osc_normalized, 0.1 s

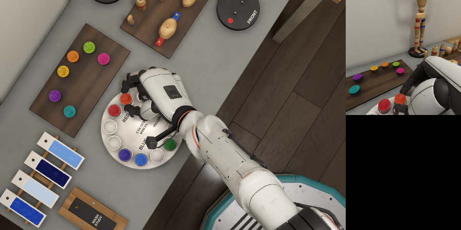R 735 -29 40, 36 47 -81, 82 -57 3, 12, tips 22 44 176, 21 91 178, 10 63 90, -14 60 81, -31 59 73. Base. Camera 559 -19 1357, 5 -4 -100, -72 -70 0

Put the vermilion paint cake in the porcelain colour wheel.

[0.001, -0.001, -0.004, 0.000, 0.000, 0.000, 1.00, 0.000, 0.000, 0.000, 0.000, 0.000, 0.000, 0.000, 0.000, 0.000, 0.001, -0.001, 0.007, 0.002, -0.004, 0.006, 0.000, 0.000, 0.000]
